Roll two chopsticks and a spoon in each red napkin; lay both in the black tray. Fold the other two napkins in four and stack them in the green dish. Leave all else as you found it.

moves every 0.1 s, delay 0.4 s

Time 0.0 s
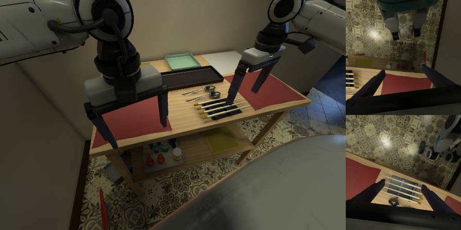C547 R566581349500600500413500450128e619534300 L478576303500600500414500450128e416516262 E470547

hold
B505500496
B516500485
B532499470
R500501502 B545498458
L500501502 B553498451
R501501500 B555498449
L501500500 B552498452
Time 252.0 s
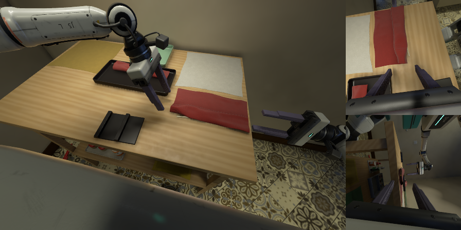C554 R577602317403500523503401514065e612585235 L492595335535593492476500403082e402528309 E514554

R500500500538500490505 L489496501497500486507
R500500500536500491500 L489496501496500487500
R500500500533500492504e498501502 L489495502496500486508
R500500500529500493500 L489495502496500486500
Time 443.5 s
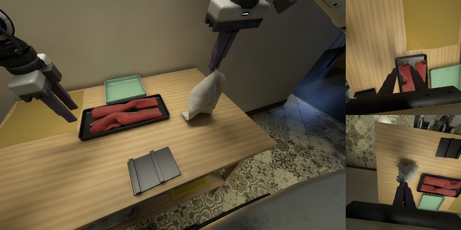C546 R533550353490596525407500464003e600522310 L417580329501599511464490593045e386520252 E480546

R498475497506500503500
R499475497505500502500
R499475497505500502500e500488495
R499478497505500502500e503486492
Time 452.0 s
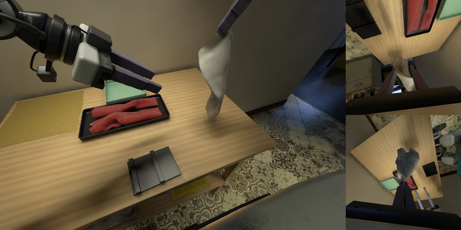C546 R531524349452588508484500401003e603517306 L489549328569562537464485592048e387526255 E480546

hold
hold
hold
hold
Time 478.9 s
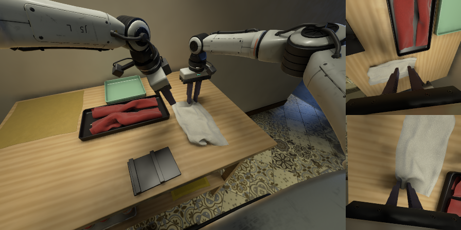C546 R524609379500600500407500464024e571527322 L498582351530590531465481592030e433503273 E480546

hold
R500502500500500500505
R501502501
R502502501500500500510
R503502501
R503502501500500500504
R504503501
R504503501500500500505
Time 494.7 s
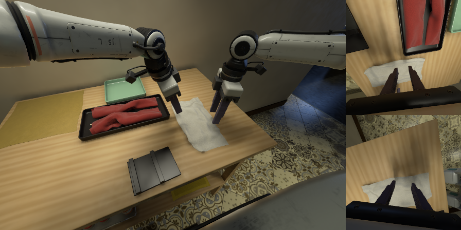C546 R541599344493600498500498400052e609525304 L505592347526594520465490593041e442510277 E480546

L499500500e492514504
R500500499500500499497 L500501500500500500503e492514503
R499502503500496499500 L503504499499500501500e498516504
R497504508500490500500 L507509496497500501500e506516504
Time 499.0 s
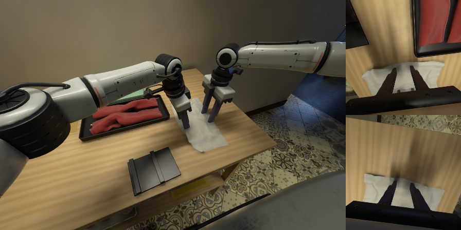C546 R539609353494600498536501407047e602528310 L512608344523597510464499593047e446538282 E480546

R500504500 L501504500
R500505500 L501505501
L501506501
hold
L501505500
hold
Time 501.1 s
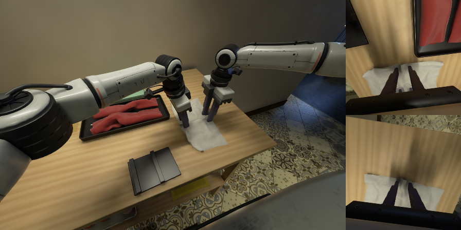C545 R538610353494600498536500407033e602529311 L513609345523597509464500593033e447539283 E480546

hold
hold
R501505501500500501504 L500506501500501500500
R501505501
L500506501500500500500
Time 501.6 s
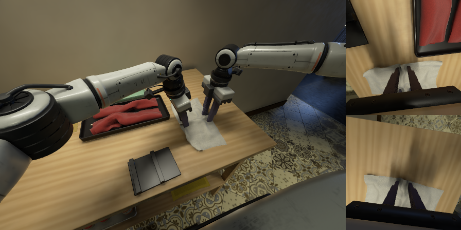C545 R538610353494600498536500407033e602529311 L513609345523597510464499593027e447539283 E480546

R501505500500500500493 L500506501500500500493
hold
hold
hold
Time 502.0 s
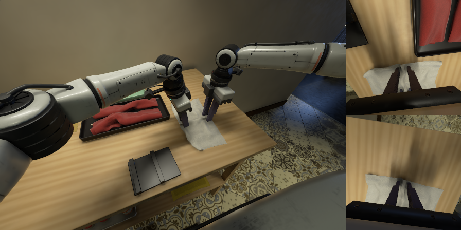C545 R538610353494600498536501407027e602529311 L513609345523597509464499593027e447539283 E480546

R500505501500500500494 L500507500500500501493
hold
L500506500
R501506501
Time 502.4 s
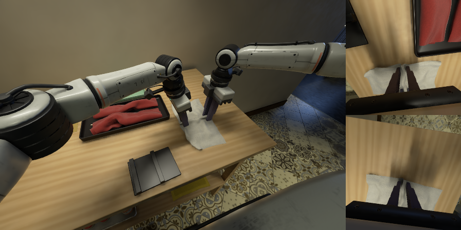C545 R538610353494600499536501407020e602529311 L513609345523597509464499593020e447539283 E480546

R501506501500500500494 L500506501500500500494
hold
hold
L500507501
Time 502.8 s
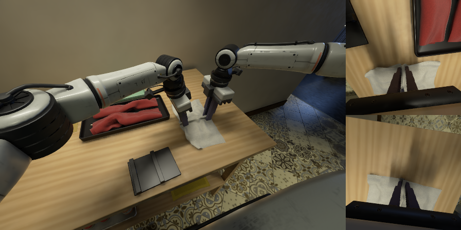C545 R538610353494600499536501407014e602529311 L513609345523597510464499593014e447539283 E480546

R501505501499500500495 L500507501500500500495
L500506501
hold
R500506500
hold
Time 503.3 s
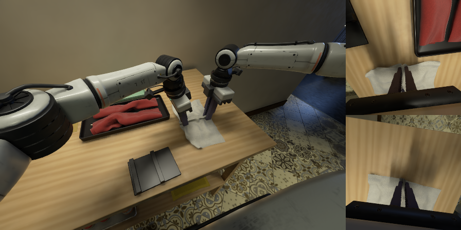C545 R538610353494600499536501407011e602529311 L513609345523597510464499593011e447539283 E480546

hold
R501505500
L500505501
R501504500
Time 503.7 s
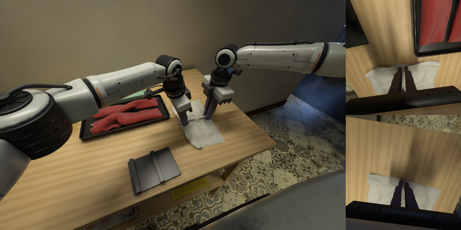C545 R538610353495600498536500407010e602529311 L513609345523597510464499593010e447539283 E480546

L500504501
R500503500
L500503501
hold
R501502500
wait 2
R500499500 L499500500
R500495500 L499496500
R500488501501500501500 L500489500500500501500
R500482501 L500482500
R500479500 L500479499
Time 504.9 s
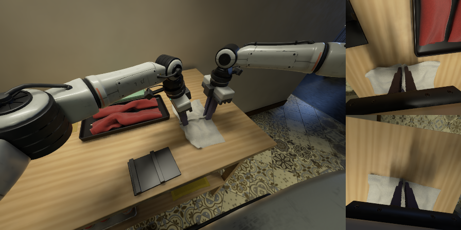C545 R538610353494600498536500407010e602529310 L513609345523597510464499593010e447538283 E480546

R499478500501500500500 L499478499501500500500
R499478500 L499479500501500501500
R499478500501500501500 L498479500501500501500
R498479500501500501500 L498479499501500501500
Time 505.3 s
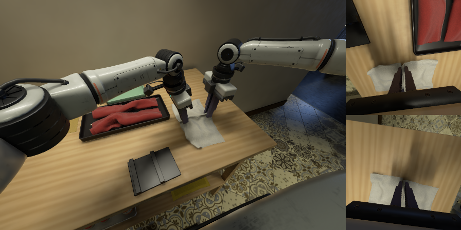C546 R538605353493600499536501407010e603528309 L512604344522597510464499593010e447536282 E480546

R497478500501499501500 L497478500501500501500
R497479500501499501500 L497479500501500501500
R497478501502500501500 L498479500
R497479500e500490497 L498479499502500501500
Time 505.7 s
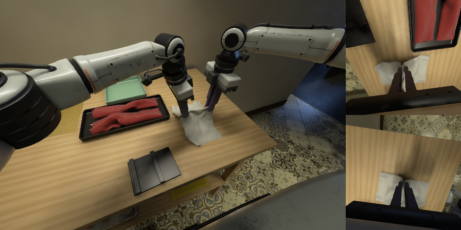C546 R538594353492600501536504407010e604524308 L512594344521597512464497593010e445529282 E480546

R496478500501500501500 L497479500
R496479500501500501500 L495479500502500501500
R494480501501500502500 L494480500
R490482501502500502500 L491482501502500501500
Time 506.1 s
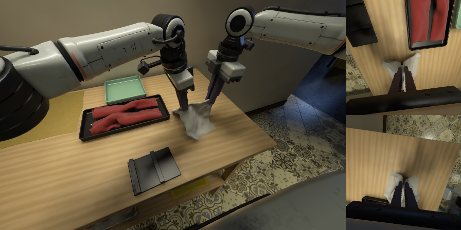C546 R537584353491600503536506407010e604521307 L511584344520597513464495593010e445524281 E480546

R487483502503500501500 L488484502502500502500
R485485502503500501500 L485485501502500502500
R485485503503500502500 L484485501502500502500
R484485503502500502500 L485485502502500502500
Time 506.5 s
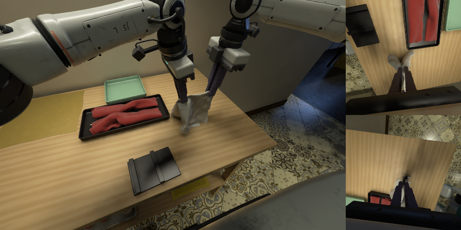C546 R534575353489599505536508407010e603518307 L509575344519597516464492593010e443519280 E480546

R484485502502500502500 L485485502502500502500
R484485502503500502500e490489502 L484485502503500502500
R484485503503500502500 L484485501503500502500
R484486502503500501500 L485486501502500502500
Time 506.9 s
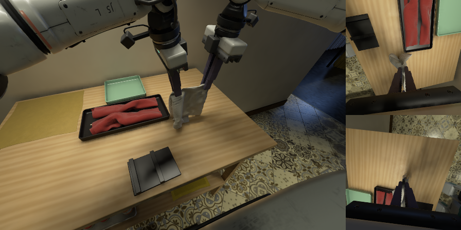C546 R528568354487599509536513408010e599515309 L502568345516597519464487593010e439515279 E480546

R486487502502500501500 L486487502502500502500
R490490502502500501500 L490491502
R493494501 L494494501501499501500
R497497501 L497497500
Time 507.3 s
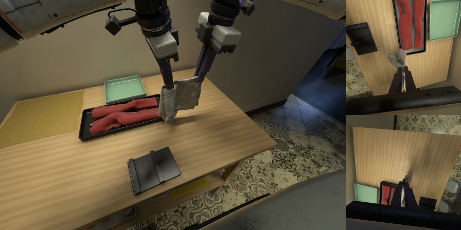C545 R521561355484598513535518408010e595511310 L496561345513596523465483592010e435511277 E480546

L499499500500500501500
hold
hold
hold
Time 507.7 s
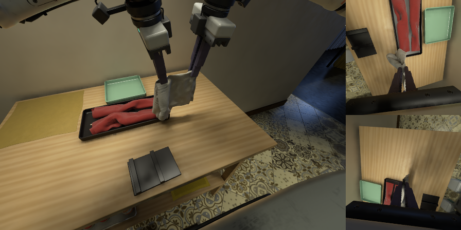C546 R517558356483597515535520409010e592509311 L492558346511596525464480591010e433509276 E480546

hold
hold
hold
hold
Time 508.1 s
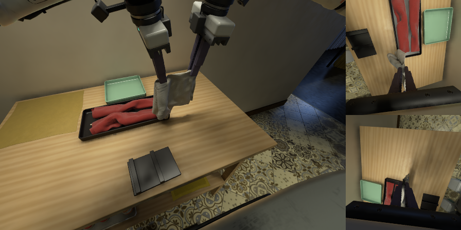C546 R517557356483597515535520409010e592509311 L492558346511596525465480591010e434509276 E480546

hold
hold
R496500502501500501500 L496500502501500500500
R491499504502500501500 L491499505502500500500
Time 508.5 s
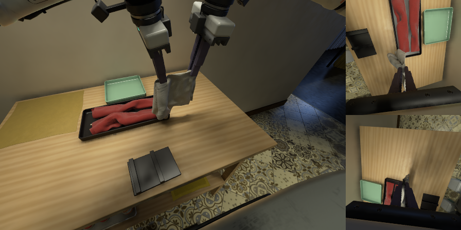C546 R517558356483597515535520409010e592509311 L492558346511596525465480591010e434509276 E480546

R485498508504499501500 L484498508504500501500
R479497512505499502500 L479497511505500502500
R476497513506500503500 L476496513506500502500
R475497514506500503500 L475497514506500503500
R474497514506500503500 L475497514506500503500
R474497514506500503500e484495504 L475497515506500502500
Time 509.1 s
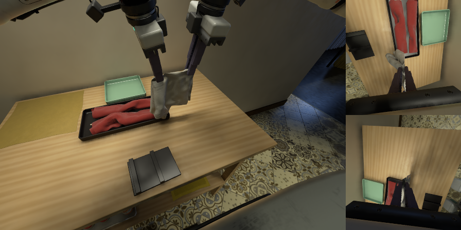C546 R512557358482597519535524410010e588509312 L487557348510595529465476591010e429509275 E480546

R475497514506500503500e484495503 L475497514506500502500
R475496514507500503500e484498504 L474497514506500503500
R475497514506500503500e483499504 L474496514506500503500
R475497515506500503500 L475496514506500502500
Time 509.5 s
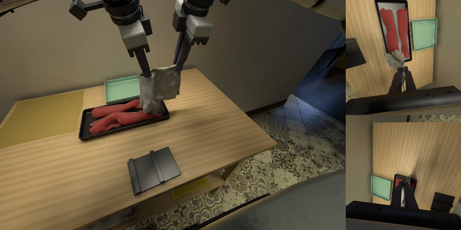C546 R501556364478594526534533412010e581508314 L476556355506593537466467588010e423509273 E480546

R476498515506499503500 L475498515506500502500
R476499516507499503500 L477499516507500502500
R477501517507500503500 L478500517507499503500
R478501518507500503500 L478502518507499503500
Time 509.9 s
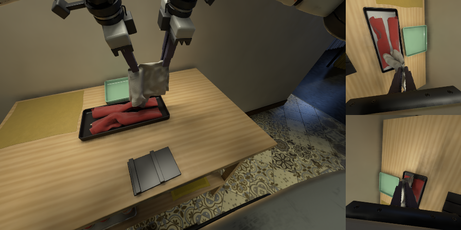C546 R490554370474590535533542415010e573507316 L465554361503589545468458585010e417509271 E480546

R479502520507500503500 L478503520507500503500
R479504520507500503500e484503503 L479504520507500503500
R480504520507500503500e485502502 L479504520506500503500
R480504520507500503500 L480503520507500502500
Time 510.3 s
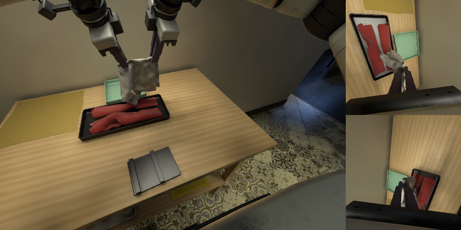C546 R480554377470585543531551420010e566508318 L455554368500584554469449580010e413511270 E480546

R480504520507500503500 L480504520507500502500
R479503520507499503500 L479504520507500503500
R480503520507499503500 L479503520507500503500
R480503521507500503500 L480504520507499503500
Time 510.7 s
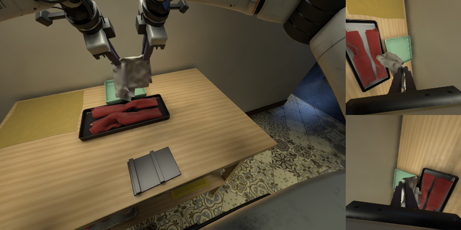C546 R471556386467579551529560426010e559510319 L445555376496579562471440575010e411514270 E480546

R479504520507500503500 L479504521507499503500
R479504520507500503500 L479504521507500503500
R480505520507500503500 L480504520507500503500
R481505521507500503500 L481505520507500502500
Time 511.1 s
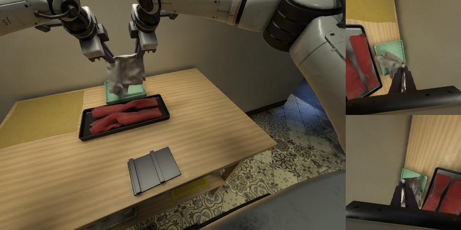C546 R463557394463573557528567431010e553513320 L437557384494572569474432569010e410517270 E480546

R483507521507500503500e480511498 L484508521507500502500
R485510521507500503500e481511497 L485510521507500503500
R488512522507500503500 L487512522507500503500
R489514522507500503500 L489514522507500503500
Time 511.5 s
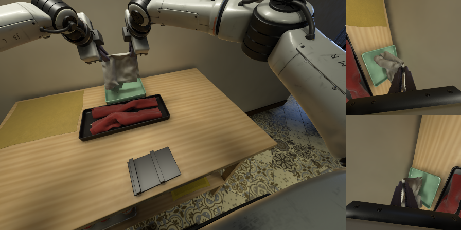C546 R454559403461566564525575438010e544518320 L428559393490565575476425562010e410521272 E480546

R490515522507500503500 L490515521507500503500
R491514520507500503500 L491514519506500502500
R493510514505500502500 L493510515505500501500
R496506509503500501500 L496505509503499501500
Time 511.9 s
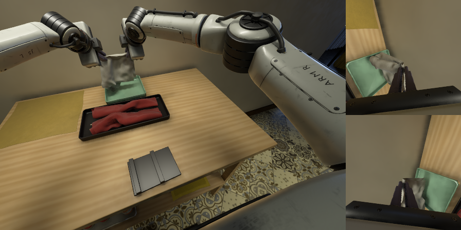C546 R446564413457556571521582447010e533526319 L421564404488556582480418553010e414529275 E480546

R498502504 L498502504502499501500
hold
hold
hold
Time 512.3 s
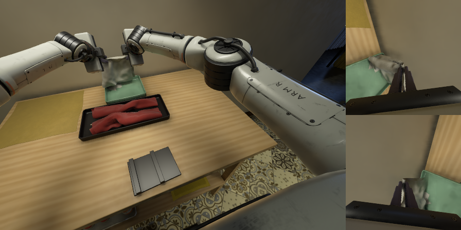C546 R443569420455549575518587454010e525534316 L417569411487549586482413546010e420535278 E480546

hold
hold
hold
hold
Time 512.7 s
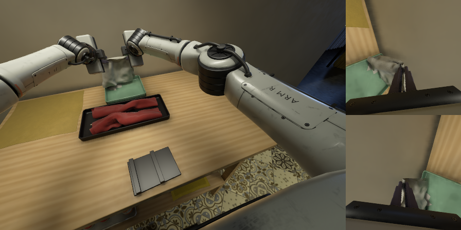C546 R442570421455548575518587455010e525534316 L417570411486547587482412545010e420535278 E480546

R500499500 L500499499
R501495499 L500495498499500500500
R501489497 L501489497
R503481494498501499500 L503480494498501499500
R503474491497501499500 L503473492497500499500
R504469490497500499500 L504470489497500499500
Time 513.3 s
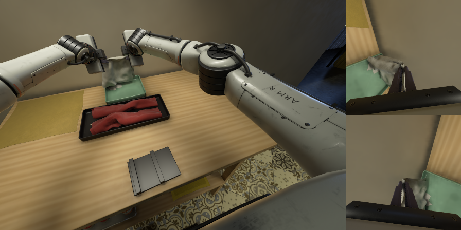C546 R442569421455548575518587454010e525534316 L417569411486548587482413545010e420535278 E480546

R505469489497500499500 L505470488497500499500
R505473485497500498500 L505473485496500498500
R505477480496500498500e514477500 L505477481495500498500
R507482476494500498500e515477500 L506482476494500498500
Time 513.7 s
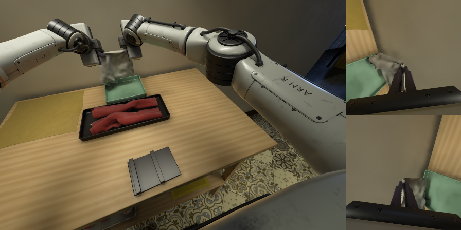C546 R444559418457551574518586452010e529527317 L419558408486551585482414548010e417528276 E480546

R508486472492500497500 L508486472493500498500
R508489470492500497500 L509489470492500497500e486481486
R508490468492500497500 L508490469492500497500
R508490468492500497500 L508490468492500497500
